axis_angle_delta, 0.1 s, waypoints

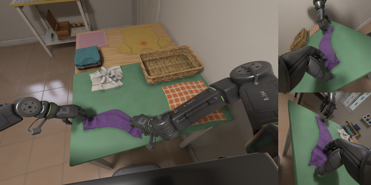R 317 -35 829, 1 2 -100, 68 73 2, 60, tips 13 3 105, 18 75 105, 3 76 105, -11 76 102, -23 77 91. L 387 244 857, 0 0 -100, -19 98 0, 49, tips 13 -9 105, 18 -70 105, 3 -70 105, -11 -70 102, -23 -72 92. Base. Head -8 55. Camera 124 -9 1412, 57 -8 -82, -14 -99 0

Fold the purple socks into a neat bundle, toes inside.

right position: 0.3 0.3 -1.6; rotation: 0.60 -0.64 0.49 0.5; gripper: 5.9; thumb: 0.1 0.0 -0.1; index: 0.0 0.0 0.0; middle: 0.0 0.0 0.0; ring: 0.0 0.0 0.0; little: 0.0 0.0 0.0
left position: 0.0 0.0 0.0; gripper: 4.9; thumb: 0.0 0.0 0.0; index: 0.0 -0.1 0.0; middle: 0.0 0.0 0.0; ring: 0.0 0.0 0.0; little: 0.0 0.0 0.0
base: 0.0 0.0 0.0
head: 0.5 -0.2
